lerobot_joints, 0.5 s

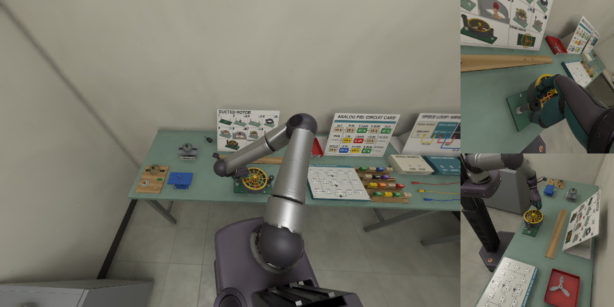R joints 29 72 55 118 72 -84 -25, 448 17 117, 0 0 -100, 44 -90 0, 36, tips 15 21 124, 24 72 125, 6 72 126, -10 41 66, -22 39 59. Torso joints 839. Base. Head -10 52. Camera 17 141 897, 61 -11 -79, -17 -99 0
{"j1.pos": 28.6, "j2.pos": 71.7, "j3.pos": 55.2, "j4.pos": 118.3, "j5.pos": 72.3, "j6.pos": -84.0, "j7.pos": -24.9, "grip.pos": 37, "thumb_x.pos": 14.5, "thumb_y.pos": 21.2, "thumb_z.pos": 123.9, "index_x.pos": 23.7, "index_y.pos": 72.0, "index_z.pos": 125.5, "middle_x.pos": 5.9, "middle_y.pos": 72.2, "middle_z.pos": 125.8, "ring_x.pos": -9.8, "ring_y.pos": 40.7, "ring_z.pos": 65.5, "little_x.pos": -21.5, "little_y.pos": 39.4, "little_z.pos": 59.4, "t1.pos": 838.7, "forward.pos": 0.0, "left.pos": 0.0, "turn_left.pos": 0.0, "pan.pos": -9.9, "tilt.pos": 52.0}

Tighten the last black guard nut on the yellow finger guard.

{"j1.pos": 46.8, "j2.pos": 61.0, "j3.pos": 44.2, "j4.pos": 129.4, "j5.pos": 22.7, "j6.pos": -34.3, "j7.pos": -67.2, "grip.pos": 38, "thumb_x.pos": 14.5, "thumb_y.pos": 21.3, "thumb_z.pos": 123.9, "index_x.pos": 23.7, "index_y.pos": 72.4, "index_z.pos": 125.3, "middle_x.pos": 5.9, "middle_y.pos": 72.6, "middle_z.pos": 125.6, "ring_x.pos": -9.8, "ring_y.pos": 40.7, "ring_z.pos": 65.7, "little_x.pos": -20.8, "little_y.pos": 39.4, "little_z.pos": 58.7, "t1.pos": 838.4, "forward.pos": 0.0, "left.pos": 0.0, "turn_left.pos": 0.0, "pan.pos": -9.8, "tilt.pos": 51.8}
